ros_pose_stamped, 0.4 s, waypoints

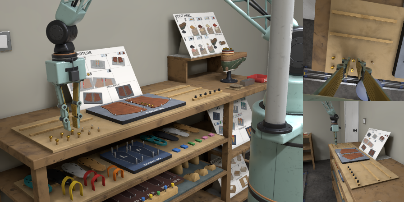R 690 395 60, 0 -2 -100, -1 -100 2, 25. Camera -433 1061 477, 69 -67 -26, -70 -71 -2
pose: {position: {x: 0.6904, y: 0.3951, z: 0.0598}, orientation: {x: 1.000, y: -0.004, z: -0.001, w: 0.008}}
gripper: {position: 0.0247}

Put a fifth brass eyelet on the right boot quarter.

pose: {position: {x: 0.6914, y: 0.3940, z: 0.0499}, orientation: {x: 1.000, y: -0.004, z: 0.000, w: 0.000}}
